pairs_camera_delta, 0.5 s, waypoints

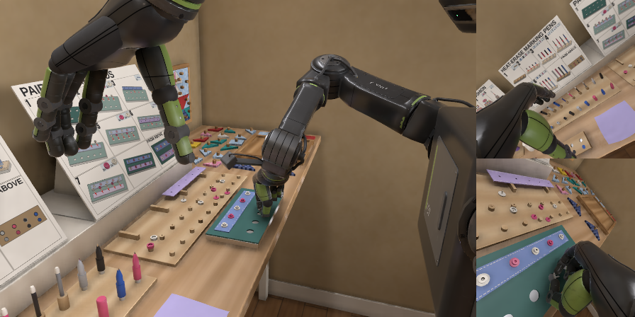R 57 129 870, 0 94 34, -12 -34 93, 2, tips 17 34 106, 18 58 108, 6 43 69, -10 41 61, -22 40 55. L -104 -13 351, 0 94 34, 94 11 -31, 96, tips 15 12 123, 21 -106 124, 4 -106 125, -13 -107 122, -28 -104 102. Base. Camera 435, 0 -94 -34

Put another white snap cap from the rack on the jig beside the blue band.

R: position x=+0 y=+3 z=+1 grip=-2 thumb thumb_x=+0 thumb_y=+1 thumb_z=-1 index index_x=+0 index_y=-2 index_z=-1 middle middle_x=+0 middle_y=+0 middle_z=+0 ring ring_x=+0 ring_y=+0 ring_z=+0 little little_x=+0 little_y=+0 little_z=+0 | L: position x=+0 y=+0 z=+0 | base forward=+0 left=+0 turn_left=+0.0
